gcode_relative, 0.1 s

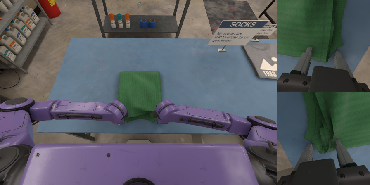R 309 -115 859, 20 0 -98, 98 2 20, 55. L 308 97 860, 20 0 -98, -98 -2 -20, 56. Base. Head 0 63. Camera 112 0 1534, 45 0 -89, 0 -100 0

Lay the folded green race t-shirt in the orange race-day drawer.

T1 G91 G1 X0.9 Y0.1 Z-0.3 A0.0 B-0.6 C0.0 S49.5
T2 G91 G1 X0.6 Y-0.8 Z-0.1 A0.1 B-0.6 C0.0 S50.1
